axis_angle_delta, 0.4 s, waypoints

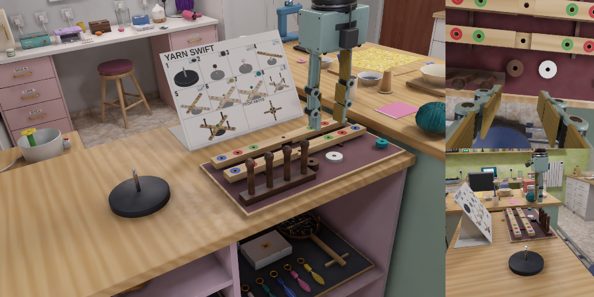R 691 -84 171, 0 0 -100, -4 -100 0, 58. Camera 69 482 555, 79 -37 -49, -46 -88 -8

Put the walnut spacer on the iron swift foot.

position: 2.5 1.1 -0.3; rotation: 0.00 -0.01 -1.00 21.5
